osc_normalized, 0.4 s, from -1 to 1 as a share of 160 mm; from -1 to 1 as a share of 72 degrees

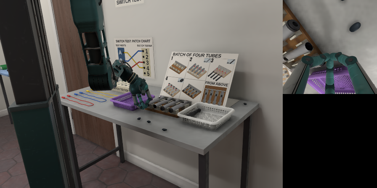R 301 316 40, 21 15 -97, -89 43 -12, 0, tips 0 -8 152, 7 4 152, -7 4 151. Base. Camera 90 -818 458, 17 94 -29, 98 -20 -8

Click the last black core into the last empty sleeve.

[0.029, -0.083, 0.216, -0.004, 0.007, -0.028, 0.72, 0.000, -0.049, 0.003, 0.042, 0.027, 0.002, -0.042, 0.027, 0.003, 0.000, 0.000, 0.000]
